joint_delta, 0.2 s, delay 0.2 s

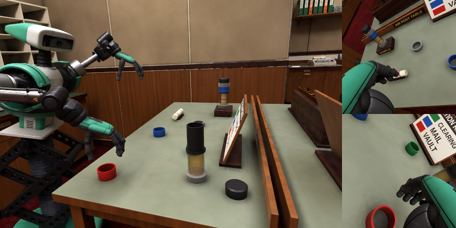R joints 73 110 -67 112 110 -46 -23, 432 -472 881, 0 -2 -100, 94 34 -1, 69, tips 15 5 125, 21 89 125, 4 88 125, -12 89 122, -27 91 109. L joints 134 31 -90 109 85 -89 79, 485 13 1069, 0 0 -100, -100 0 0, 96, tips 15 12 123, 21 -106 124, 4 -106 125, -13 -107 122, -28 -104 102. Torso joints 168. Base. Camera 603 -1093 1171, 7 96 -27, 99 -9 -6

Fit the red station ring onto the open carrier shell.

R497501493504498510500500t500500500i500500500m500500500r500500500l500501500
